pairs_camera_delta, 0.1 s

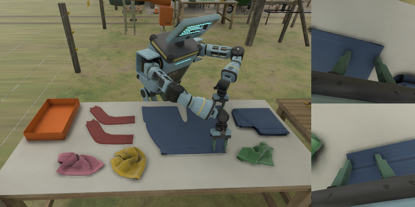R 388 272 1195, 1 97 26, -100 2 -4, 56. L 489 32 1537, -1 81 58, 100 -2 5, 56. Base. Camera 931, 1 -81 -58

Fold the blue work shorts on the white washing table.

R: position x=+0 y=+3 z=+2 rotation rx=+0.4 ry=-0.1 rz=+0.1 grip=+1 | L: position x=+0 y=+3 z=+2 rotation rx=+0.3 ry=+0.2 rz=-0.3 grip=+1 | base forward=+0 left=+0 turn_left=+0.0
